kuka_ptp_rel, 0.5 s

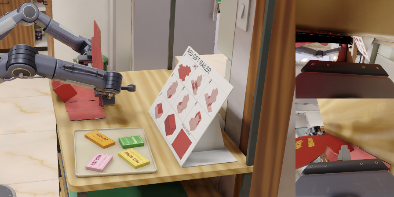R joints 21 56 21 54 18 78 -15, 617 -161 48, -2 82 -57, 3 -57 -82, 0. L joints 17 61 7 61 51 80 60, 613 106 48, 2 -98 -21, 100 2 -1, 2. Torso joints 385. Base. Camera 359 -1928 816, 22 89 -40, 97 -23 3

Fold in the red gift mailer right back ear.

R: PTP_REL {A1 -8.26, A2 -16.47, A3 -4.70, A4 27.65, A5 -5.24, A6 -27.63, A7 5.98}
L: PTP_REL {A1 -0.02, A2 0.10, A3 -0.01, A4 -0.15, A5 -0.01, A6 0.04, A7 0.07}
L: GRIP(0.2)
SET_base({forward 0.0, left 0.0, turn_left 0.04})
